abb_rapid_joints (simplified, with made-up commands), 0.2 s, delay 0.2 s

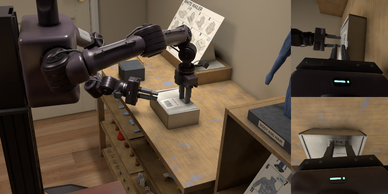R joints 106 -1 -118 61 -72 28 140, 574 -8 86, 0 0 -100, 21 -98 0, 36. L joints 53 43 -117 126 70 -34 -57, 451 20 99, 89 -43 -12, -14 -1 -99, 12. Torso joints 613. Base. Camera 63 -1281 829, 23 85 -48, 97 -25 1
T_ROB_R: MoveAbsJ [106.3,-0.7,-118.4,60.9,-72.4,27.6,140.0], v10, fine, tool0;
T_ROB_R: g_MoveTo 35.7;
T_ROB_L: MoveAbsJ [52.6,43.2,-116.7,126.3,69.9,-33.6,-56.8], v10, fine, tool0;
T_ROB_L: g_MoveTo 12.1;
Set_torso [613.3];
Set_base [0.0,0.0,0.0];

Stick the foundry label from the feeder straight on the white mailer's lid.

T_ROB_R: MoveAbsJ [108.5,5.1,-115.4,74.1,-72.0,24.0,146.8], v300, fine, tool0;
T_ROB_R: g_MoveTo 35.6;
T_ROB_L: MoveAbsJ [65.3,68.0,-119.0,131.8,45.3,-20.4,-34.0], v500, fine, tool0;
T_ROB_L: g_MoveTo 36.2;
Set_base [0.1,-0.1,0.0];
